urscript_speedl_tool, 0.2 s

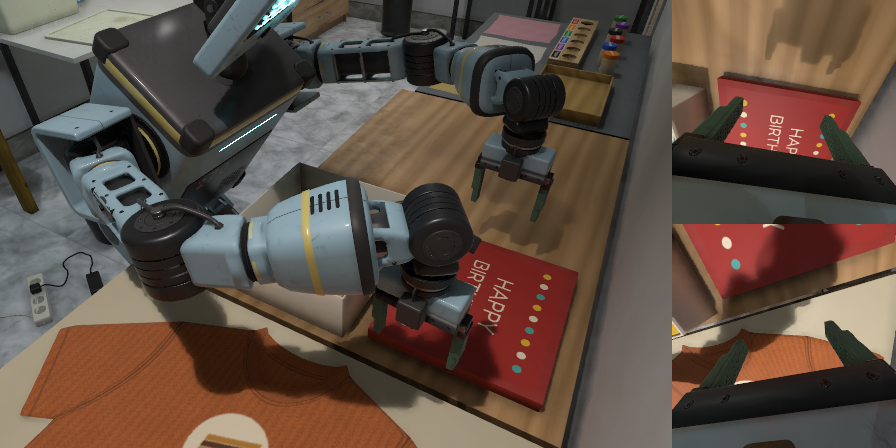R 108 563 429, -1 100 1, 84 1 -55, 100. L 309 560 735, -1 100 -1, 84 0 -54, 100. Base. Camera 683, 0 64 77, 100 0 0

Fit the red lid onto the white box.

speedl(in_tool([0.000, 0.000, 0.000, 0.00, 0.00, 0.00]), a=5) # right
rq_move(23) # right
speedl(in_tool([0.000, 0.000, 0.000, 0.00, 0.00, 0.00]), a=5) # left
rq_move(23) # left
set_base([0.020, -0.045, 0.27])
